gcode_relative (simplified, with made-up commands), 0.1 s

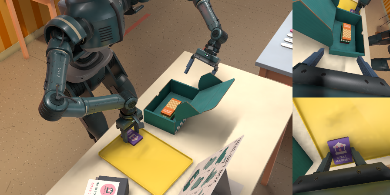R 346 -228 18, 0 1 -100, -17 -99 -1, 59. L 459 151 119, -15 -66 -73, -99 9 11, 104. Base. Camera 989 -1040 1179, -42 61 -68, 84 54 -3

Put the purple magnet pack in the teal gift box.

T1 G91 G1 X0.1 Y0.0 Z-0.3 A0.0 B0.0 C0.0 S55.5
